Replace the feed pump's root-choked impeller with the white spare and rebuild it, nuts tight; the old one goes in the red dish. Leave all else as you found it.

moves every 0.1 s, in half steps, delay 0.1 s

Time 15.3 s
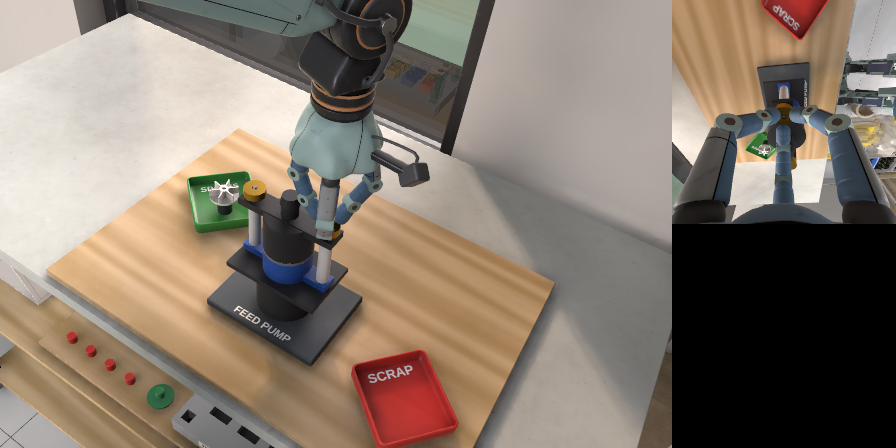C545 R507619372500600500405500468013t500486645i513507645m487507645e441529323

R502500501500614500500t500496501
R502502501500618500500
R500500500502618501500
R498500499502618501500m499500500
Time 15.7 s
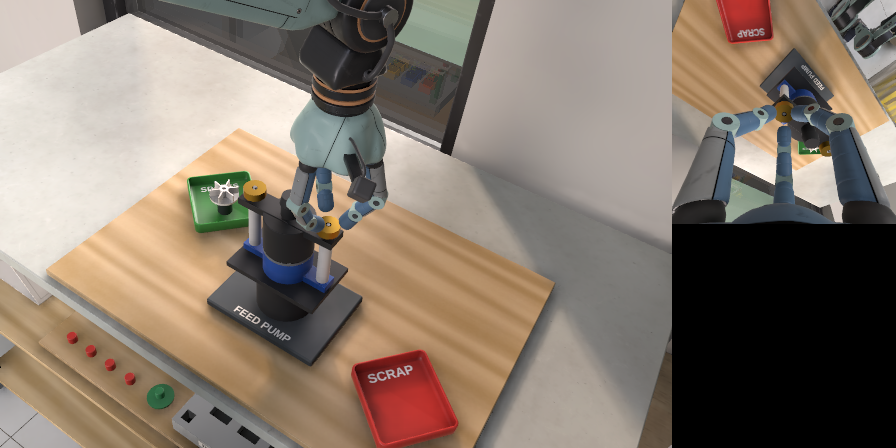C545 R507619372500600500413500550021t500481647i516509646m484509646e441529323

R500500500500618500500
R500500500500618500500
R500500500502618501500
R500500500502618501500
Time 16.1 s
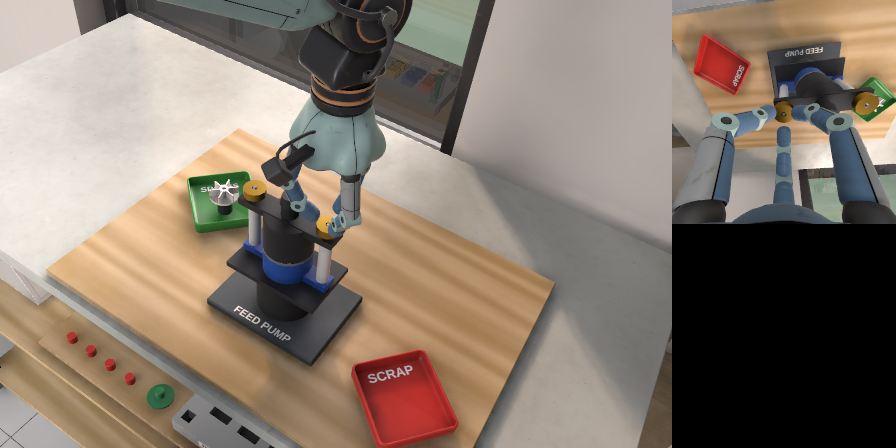C545 R507619372500600500485500599022t500481647i516509646m484509646e441528323

R500500500500618500500
R500500500500618500500
R500500500502620501500
R500500500502618501500
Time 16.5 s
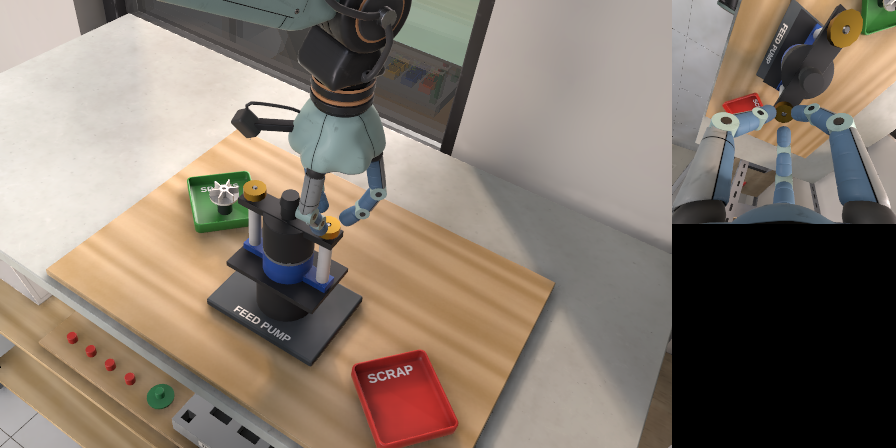C545 R507619372500600500568500573022t500481647i516509646m484509646e441528323

R500500500502618501500
R500500500502618501500
R500500500502618501500
R500500500500620500500
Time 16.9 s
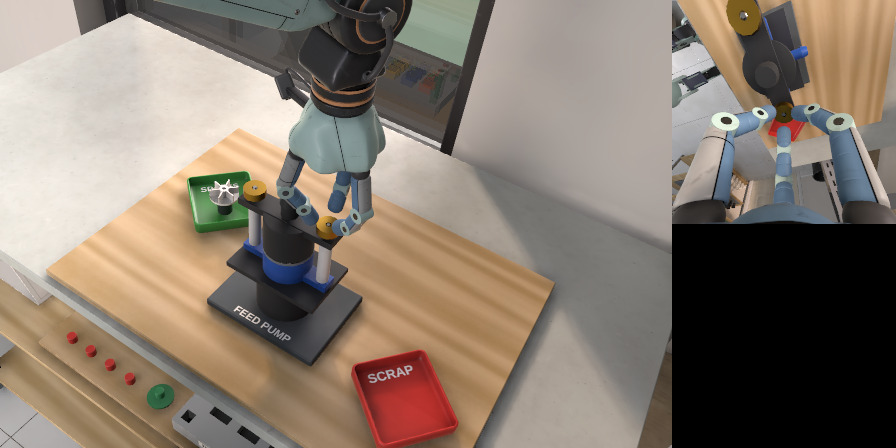C545 R507619372500600501598500481022t500481647i516509646m484509646e441528323

R500500500500618500500
R500500500502618501500
R500500500502616501500
R500500500500618500500
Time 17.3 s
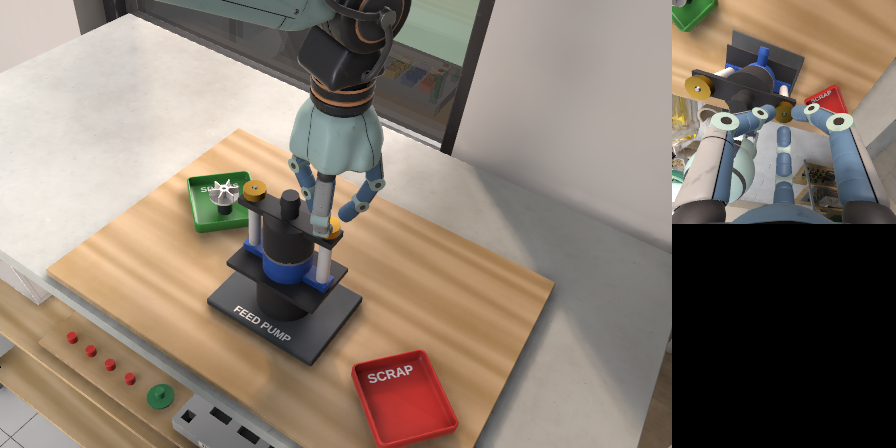C545 R507619372500600500556500417022t500481647i516509646m484509646e441528323

R500500500500618500500
R500500500502618501500
R500500500502618501500
R500500500500612500500
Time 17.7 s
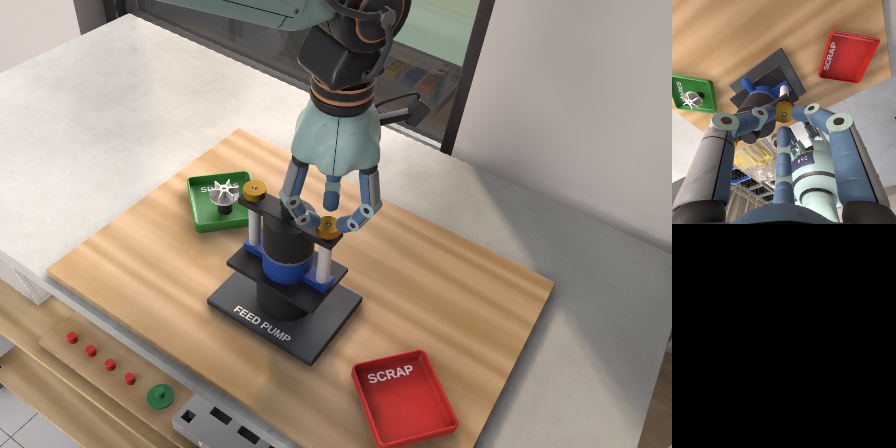C545 R507619372500600500459500409022t500481647i516509646m484509646e441528323

R500500500500568500500
R500500500500524500500
hold
hold
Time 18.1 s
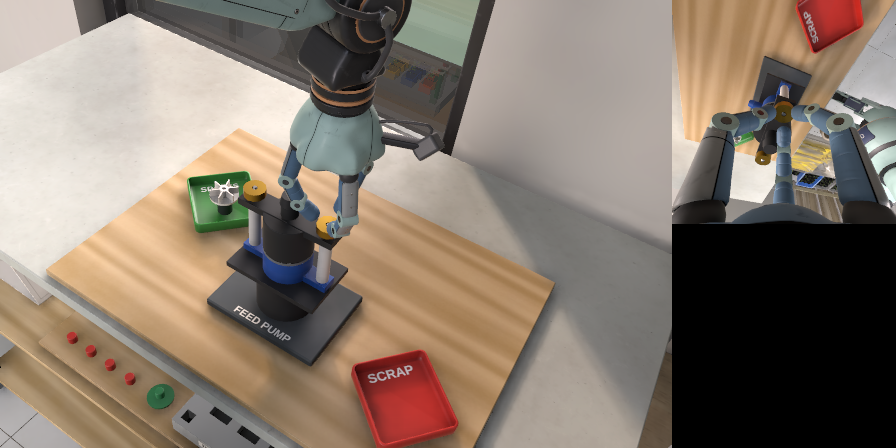C545 R507619372500600500434500425022t500481647i516509646m484509646e441528323

R500510500t500501500m501500500
R500518500500492500500t500504498i495497498m505497498
R500514500500450500500t500501500i500499500m500501500
R500506500500406500500t500503499i496498499m504498499
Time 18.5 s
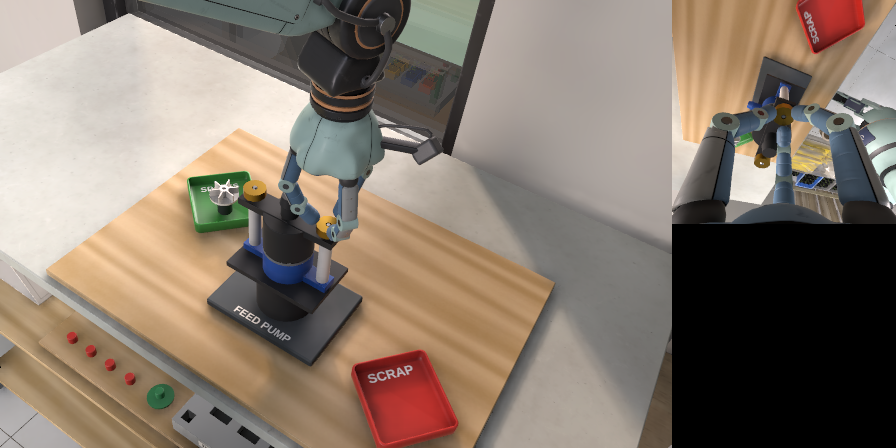C545 R507621372500600500439500420019t500482646i515509646m484508646e441529323

R500506500498384499500t500505498i494496497m506497497
R500506500498380499500
R500506500500380500500
R502506501499382502500i495496498m506498498
